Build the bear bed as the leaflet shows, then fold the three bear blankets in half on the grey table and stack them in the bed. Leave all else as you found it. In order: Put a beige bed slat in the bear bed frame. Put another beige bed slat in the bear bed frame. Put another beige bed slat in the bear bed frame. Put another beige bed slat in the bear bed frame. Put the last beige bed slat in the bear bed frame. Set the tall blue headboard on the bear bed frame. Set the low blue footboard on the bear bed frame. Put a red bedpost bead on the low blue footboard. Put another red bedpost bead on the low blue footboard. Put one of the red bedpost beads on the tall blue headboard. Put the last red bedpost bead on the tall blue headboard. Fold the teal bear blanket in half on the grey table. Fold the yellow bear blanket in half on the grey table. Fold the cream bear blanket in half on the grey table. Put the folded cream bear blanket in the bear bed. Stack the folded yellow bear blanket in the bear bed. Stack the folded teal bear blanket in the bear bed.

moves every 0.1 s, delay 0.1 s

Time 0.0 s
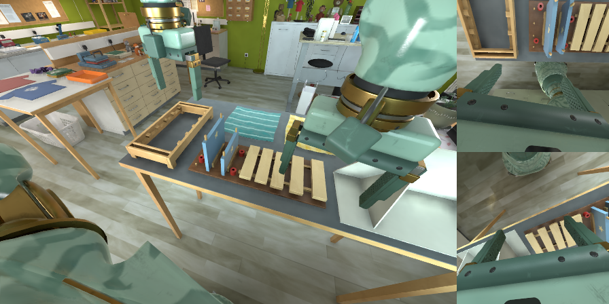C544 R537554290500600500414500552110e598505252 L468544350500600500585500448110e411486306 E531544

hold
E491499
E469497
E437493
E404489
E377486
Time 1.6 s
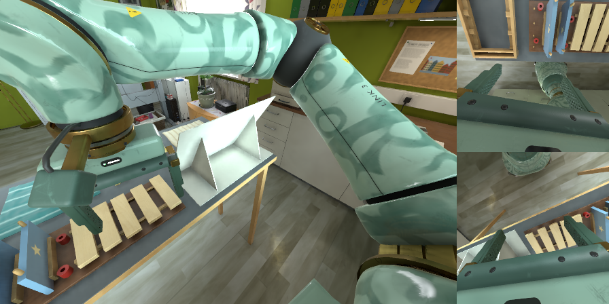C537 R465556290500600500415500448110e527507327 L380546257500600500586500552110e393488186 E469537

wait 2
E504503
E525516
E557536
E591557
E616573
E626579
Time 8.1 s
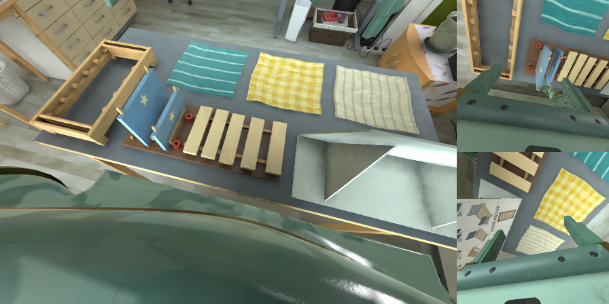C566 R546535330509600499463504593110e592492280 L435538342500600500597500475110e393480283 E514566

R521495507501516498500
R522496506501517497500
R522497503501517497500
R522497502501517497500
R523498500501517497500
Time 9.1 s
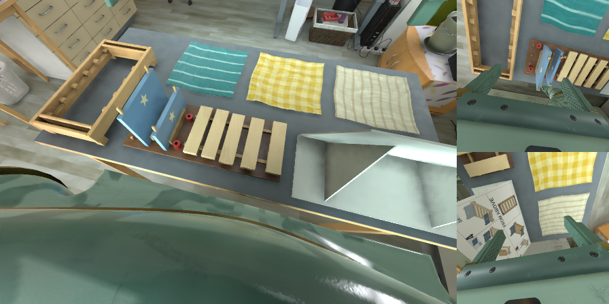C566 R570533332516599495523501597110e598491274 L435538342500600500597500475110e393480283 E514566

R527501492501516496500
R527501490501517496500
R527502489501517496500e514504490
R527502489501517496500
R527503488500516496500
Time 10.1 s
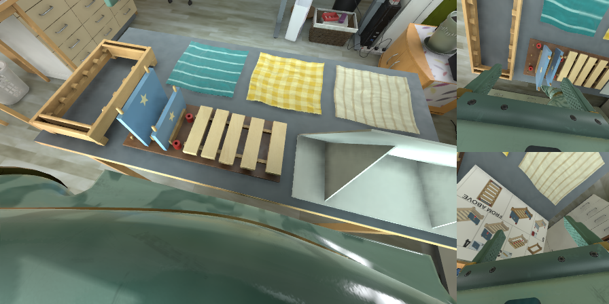C566 R599536322522597486576492564110e612493263 L435538342500600500597500475110e393480283 E514566

R527503489500516496500
R527502488500516496500
R527502488501517496500
R527502488501517496500
R527503488501516496500
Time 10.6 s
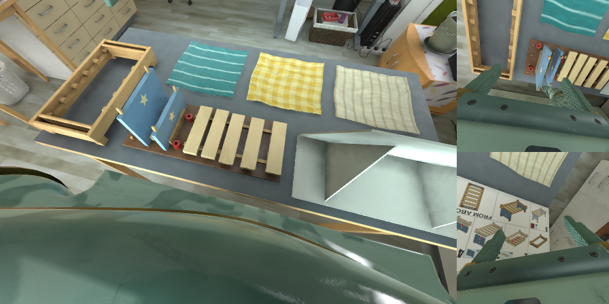C566 R614537316523595480592486537110e616494257 L435538342500600500597500475110e393480283 E514566

R526503489501516497500
R524502490501515497500
R520501491500513497500
R514501493500509498500
R508500496500505498500
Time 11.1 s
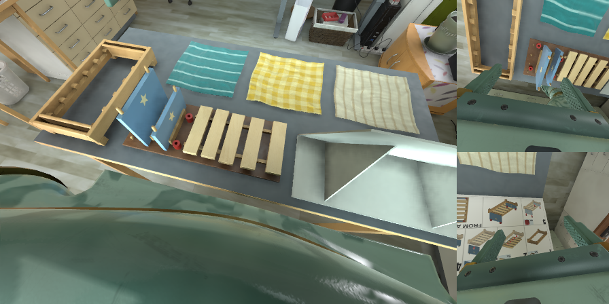C566 R627539310522594475597480511110e620495253 L435538342500600500597500475110e393480283 E514566

R504500498500502499500
hold
hold
hold
B501504500
B502514500
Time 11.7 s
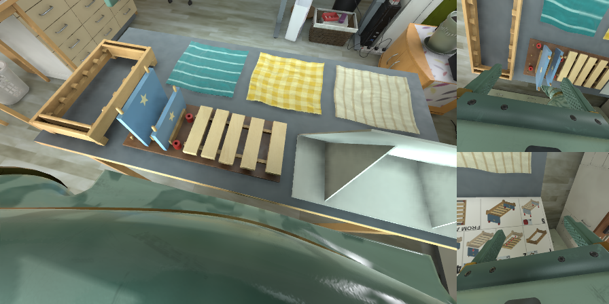C566 R628539310522594474598480508110e620496252 L435538342500600500597500475110e393480283 E514566

B504528500
B505540501
B506548501
B507551501
B507548500
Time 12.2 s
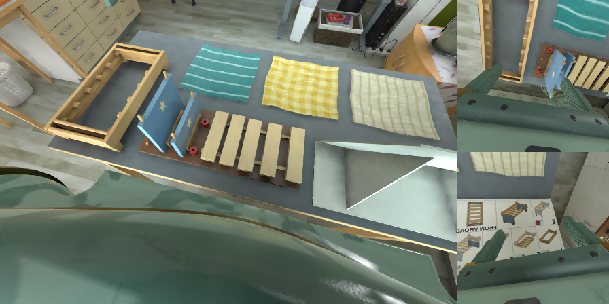C566 R628539310522594474598480508110e620496252 L435538342500600500597500475110e393480283 E514566

B505540500
B504528500
B502514500
hold
hold
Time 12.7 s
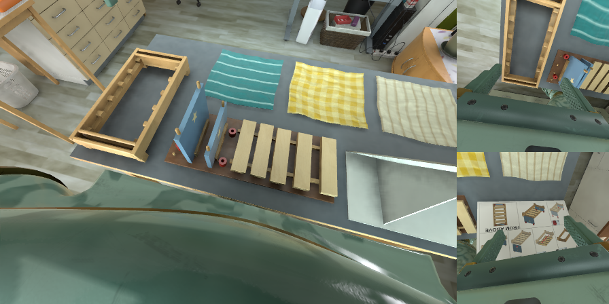C566 R629538310522594474597479508110e621496252 L435538342500600500597499475110e394480283 E514566

hold
hold
hold
hold
hold
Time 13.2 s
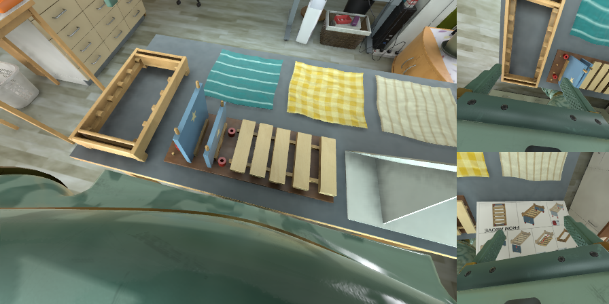C566 R628539310522594474598479508110e621496252 L435538342500600500597500475110e393480283 E514566

R500498499 L500498499
R499492499e497489498 L499493499e503490497
R499484499e494478497 L499485499e503482496
R500477498501500500500e492472497 L500477498501500500500e502477496
R500473498e491470498 L500473498e500480498
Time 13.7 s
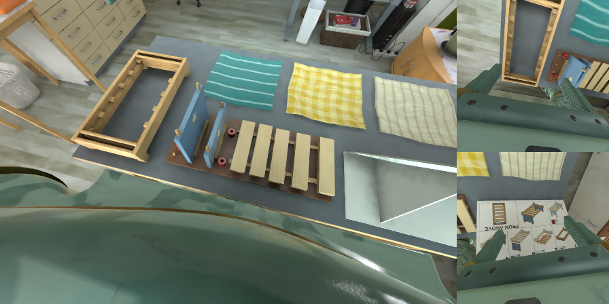C566 R629538311522594474598480508110e619494252 L435537343500600500597500475110e394479283 E514566

R500474499e491472499 L500474499e499482500
R499477500e493475500 L499478500e499483501
R500480500e494477500 L500480501e501480500
R500481500e494477501 L500480500e502479499
R500481500e494478501 L500480499e502480500
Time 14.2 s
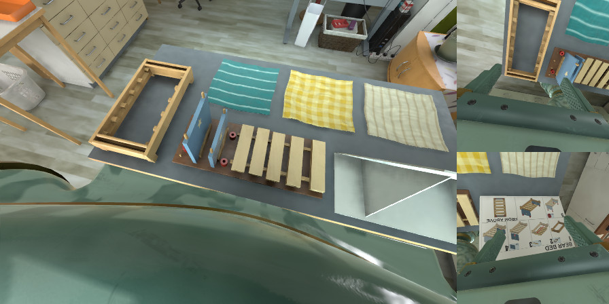C566 R630537314522594475598480508110e616491256 L436536346500600500597500475110e395480286 E514566

R500481500e495478501 L500481500e502480500
R500484500e496479501 L500485501e504477499
R500490500e497484502 L500491501e503482500
R501497500500500500500 Le501493501
hold
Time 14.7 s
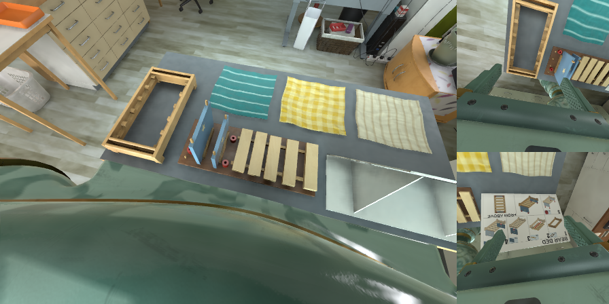C566 R630539317522594475598480508110e614490259 L437538350500600500597500475110e398479289 E514566

hold
L500498499500500500500
hold
L500499499 B498498496
B494493483
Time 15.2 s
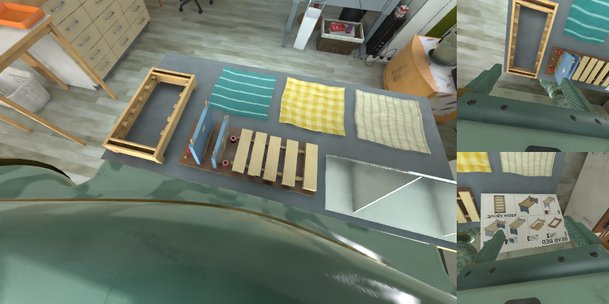C566 R630539318522594475598480508110e614490259 L437538350500600500597500475110e398479289 E514566

B487486465
B480480450
B477476442
B477476443
B481480451
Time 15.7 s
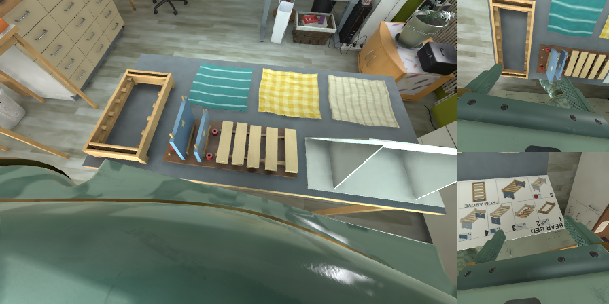C566 R630539318522594475598480508110e613490259 L437538350500600500597500475110e397479289 E514566

B487487466
B494494485
hold
hold
hold
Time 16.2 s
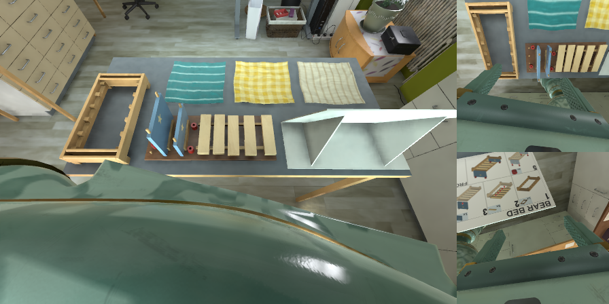C566 R630539318522594475598480508110e614490259 L437538350500600500597500475110e398479289 E514566

hold
hold
hold
hold
E502499
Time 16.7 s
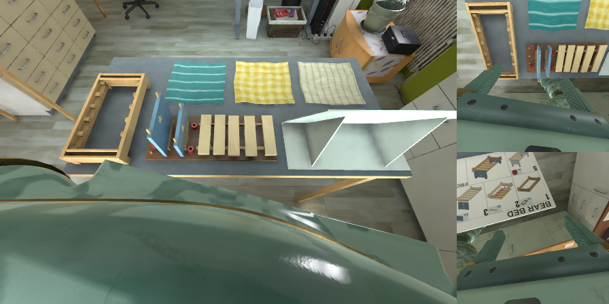C566 R630539318522594475598480508110e614490259 L437538350500600500597500475110e397479289 E514566

E518492
E546481
E572469
E583465
E571470
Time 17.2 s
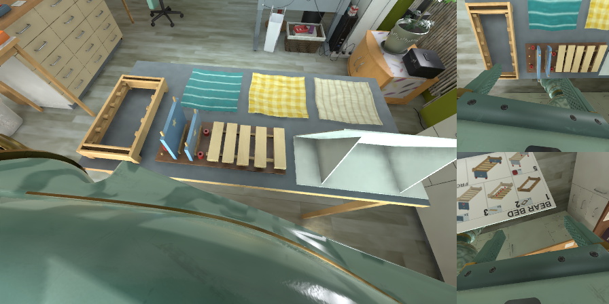C562 R641540296518594472598480493110e616491241 L454539357500600500592500461110e406480303 E523562

hold
hold
hold
hold
hold
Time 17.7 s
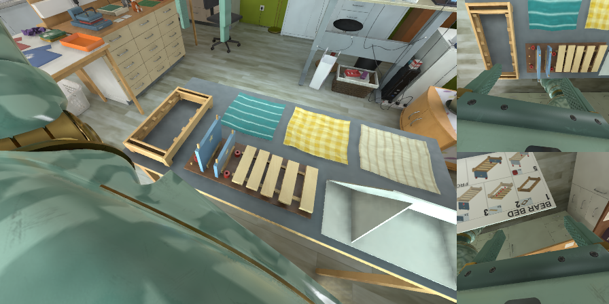C556 R651541258510594468593480470110e613492210 L485540363500600500580500440110e426482322 E537556

hold
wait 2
L497499500500499499500
L493499501500497499500
L487498502500495498500
L482498502499493496500
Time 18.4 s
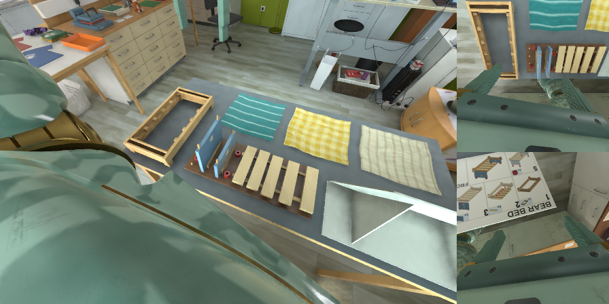C556 R651541258510594468593480470110e613492210 L483540363501600500581499442110e424482322 E537556

L478499502499492495500
L474500502498491494500
L473503501497489493500
L473506499497488492500e466525494
L475510497496488491500e465532495
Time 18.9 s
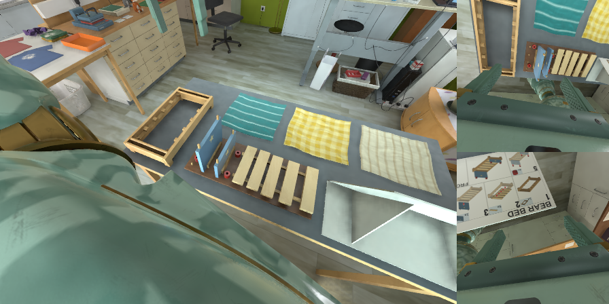C556 R651541258510594468593480470110e613492210 L471541364513599498590487457110e411488318 E537556

L479515494494490489500e467537497
L487519492492491488500e471542499
L496521489491493488500e477547503
L506523487490496488500e484551507
L517523485490498488500e492552511
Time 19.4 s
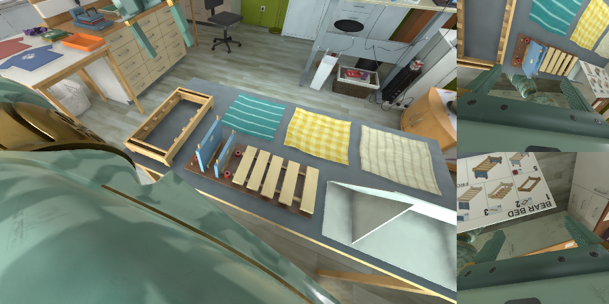C556 R651541258510594468593480470110e613493210 L465550360535593489590463476110e394510317 E537556

L528523484489500488500e502554517
Re500500500 L538521484488502489500e513556523
L549520484487503491500e526553529
L559517483487504493500e538547532
L565515481487505496500e548539533
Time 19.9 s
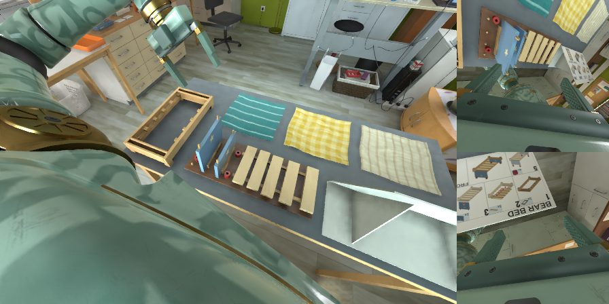C556 R651541258510594468593479470110e614492210 L485562351552580469580442485110e398539327 E537556

L568513479489505500500e556528532
L571510474491506504500e564516531
L570507469494507506500e566505526
L565505465499508509500e568494521
L559503463503507511500e568485515
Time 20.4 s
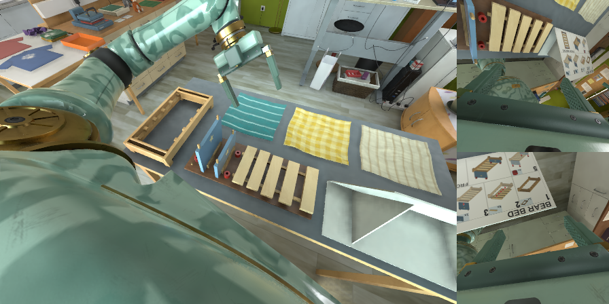C556 R651541258510594468593479470110e613492210 L522568337542576450581444484110e429552344 E537556

L553503463507506512500e565477509
L546503464510505512500e562472503
L538504468512504512500e557469497
L531505473515503511500e549467493
L525505479516502509500e544467489
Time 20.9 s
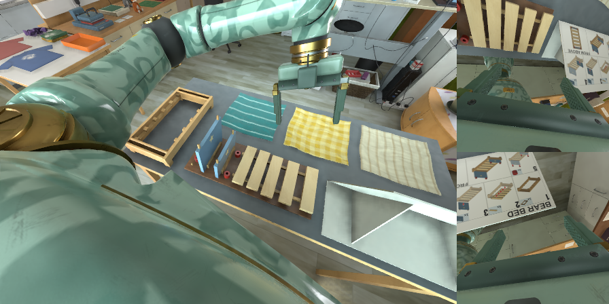C556 R651542258510594468593479470110e613493210 L547570318517591461589469467110e465539349 E537556

L520505484516501508500e536471487
L516503489516500507500e532472485
L512503493515499506500e527475485
L509502495513499504500e521477485
L507502497511499503500
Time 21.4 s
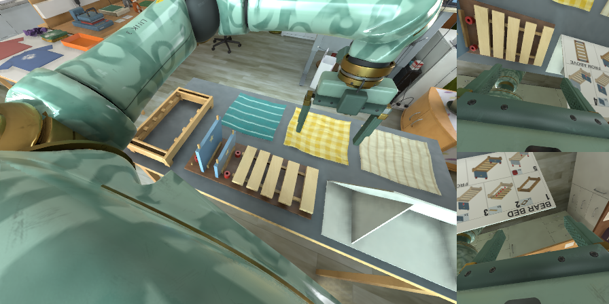C556 R651542258510594468593480470110e613492210 L557573311502599489592493461110e485523341 E537556

L505500499508499502500
L502500500505500501500
L500500500502500500500
hold
L500499500
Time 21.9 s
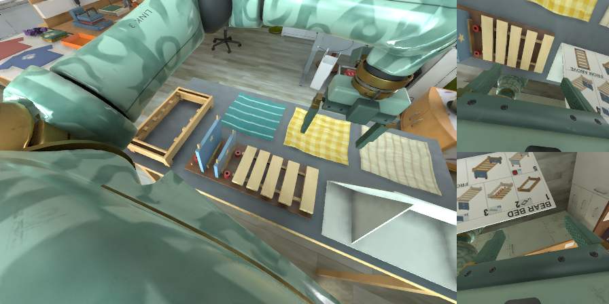C556 R651541258510594468593480470110e613492210 L558573311500600500592500461110e490517337 E537556

hold
L500500500500500500460
L500502500500500500460
L501506500500500500460
L504513500500500500481
L507521500
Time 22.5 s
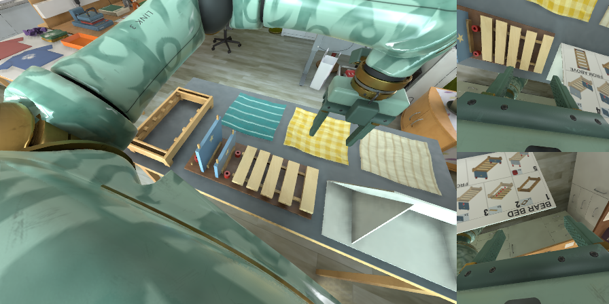C556 R651541258510594468593480470110e613492210 L559575311500600500592500461058e491519337 E537556

L509528500
L510533500
L511536501
L511537501
L510537500501500499500
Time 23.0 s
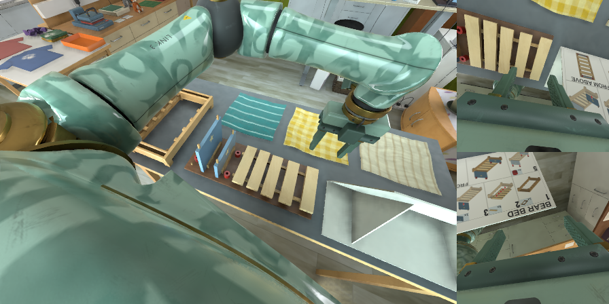C556 R651541258510594468593480470110e613492210 L564590311500600499592500461058e496529336 E537556

L509537499
L507537499
L506537499
L504535499500500500500
L503532498
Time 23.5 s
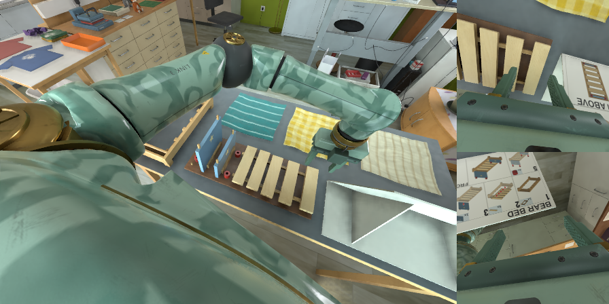C556 R651541258510594468593480470110e613492210 L569610311500600500592500461058e500542333 E537556

L502524498
L501515499
L500507499
L499502499
hold
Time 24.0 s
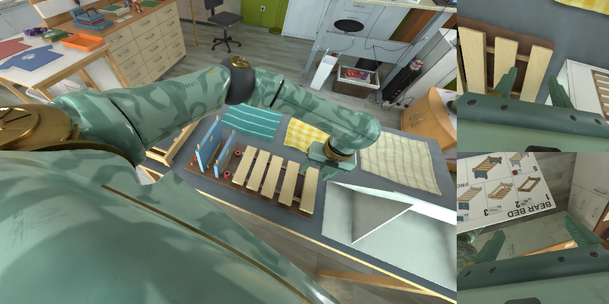C556 R651541258510594468593480470110e613492210 L570622310500600500592500461058e502550330 E537556

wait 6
L500499499
L500500499
L500502498
L501504498
L501505498501501500500
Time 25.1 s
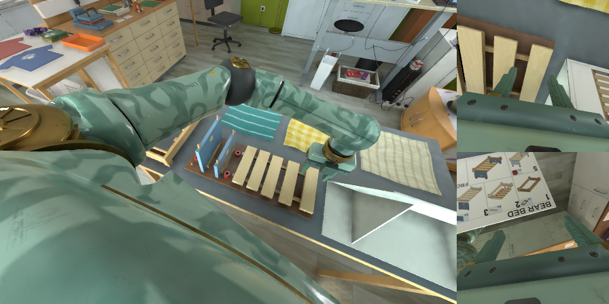C556 R651541258510594468593480470110e613492210 L570622310500600500592500461058e502550330 E537556

L501505498
L501505498500501500500
L501505498
L500505498
L500505499
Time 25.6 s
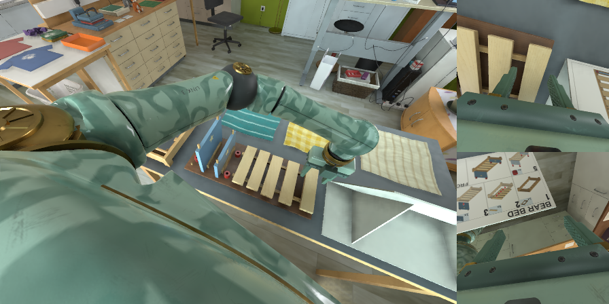C556 R651541258510594468593480470110e613492210 L571625309500600500592500460058e503552329 E537556

L500505499
L500505499500501500500
L500505499
L500505499
L500506500
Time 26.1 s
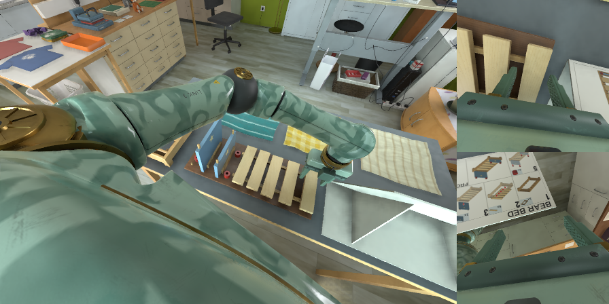C556 R651541258510594468593480470110e613492210 L571628309500600500591500459058e504554328 E537556

L500505500
L500504500
L499503500
hold
hold
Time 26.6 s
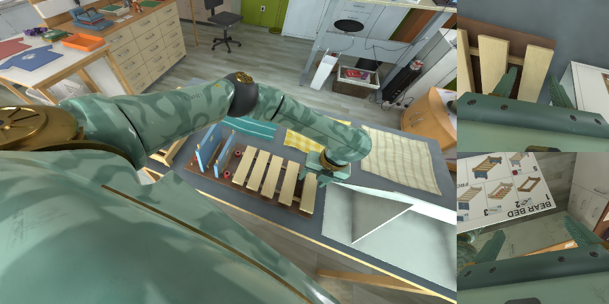C556 R651541258510594468593480470110e613492210 L571631309500600500591500459058e504555327 E537556

L500500500500500500460
L500500500500500500460
L500499500500500500460
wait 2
L499500499500500500460
L499500499500500500490
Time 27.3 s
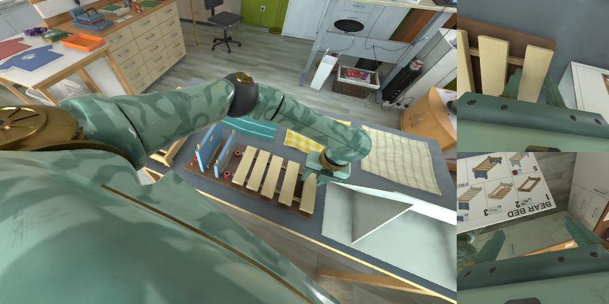C556 R651541258510594468593480470110e613492210 L571631309500600500591500459039e504555327 E537556

L499500500500500500490
L500500500500500500490
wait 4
L499494500
L499488500
L499477501500499500500
L497467502500498500500
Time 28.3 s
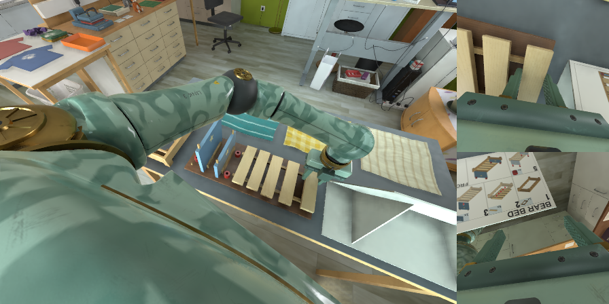C556 R651541258510594468593480470110e613492210 L571627309500600500591500459039e503554328 E537556

L491459506500497500500
L486456511500496500500
L483455513500495500500
L482456514500495500500
L479459516499494501500
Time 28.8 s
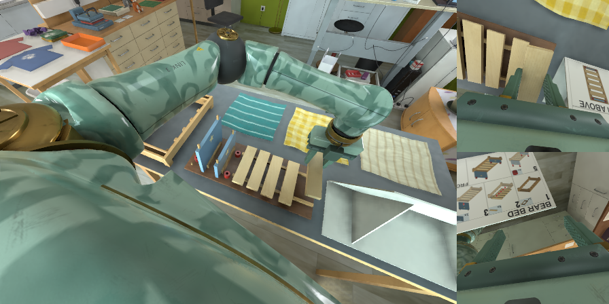C556 R651541258510594468593480470110e613492210 L565605314501600501594499466039e497540335 E537556

L475462519499493501500
L470469523500491500500
L465476525500489500500
L462484527500489501500
L460490528499489501500
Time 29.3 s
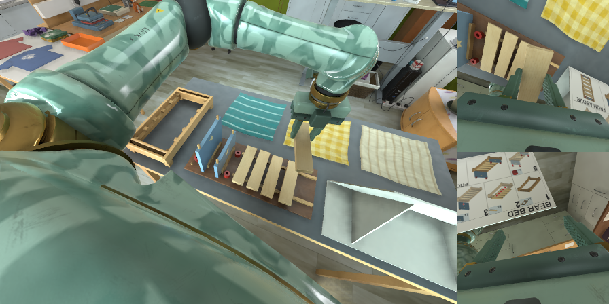C556 R651541258510594468593480470110e613492210 L548588327501600501599499483039e477525345 E537556

L460494528499488501500
L459495528500487501500
L459495529500487500500
L459495529500488500500
L459495529500488501500e458502501
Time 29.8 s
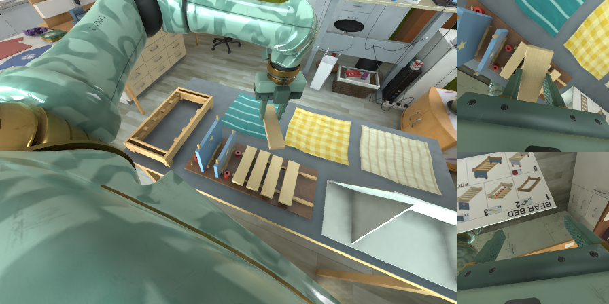C556 R651541258510594468593480470110e613492210 L528585341501600500600499504039e458523349 E537556

L459496528500487501500
L460498529500487500500
L461498529500486500500
L461499530500485501500
L461499530500485501500
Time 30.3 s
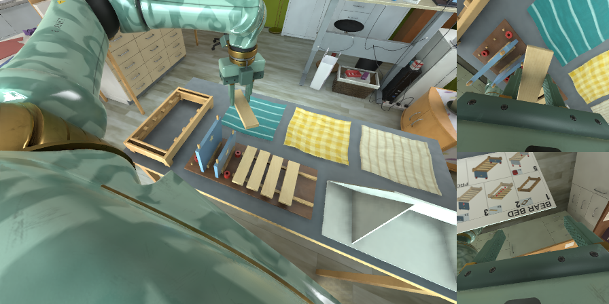C556 R651541258510594468593480470110e613492210 L507584357501600500596499529039e436524347 E537556

L462501531500484500500
L462502531500484500500
L462503531500483500500
L462502531500483500500
L463503531500483501500
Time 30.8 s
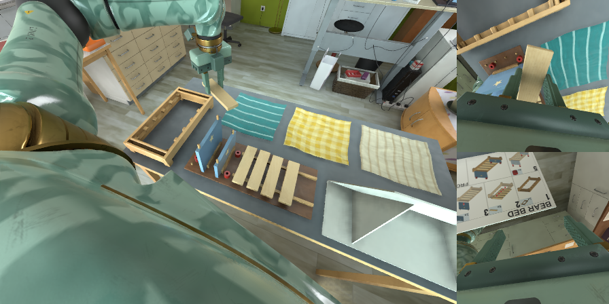C556 R651541258510594468593480470110e613492210 L486585374501600500583499556039e421527343 E537556

L463503531501483501500
L463503532501482500500
L463503532500483500500
L463504531500483500500
L464506530501483500500
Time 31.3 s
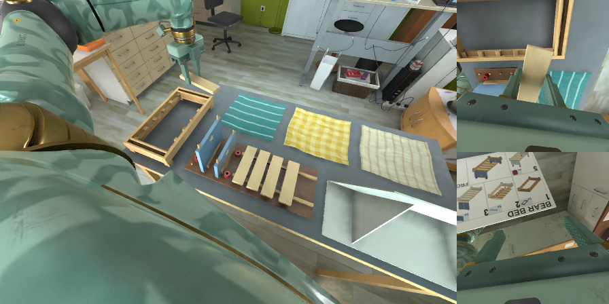C556 R651541258510594468593480470110e613492210 L464587393501600500558500582039e414530340 E537556

L465512529501485500500
L467520527501486501500
L473531521501490501500
L481539514501495500500
L488539508501498500500
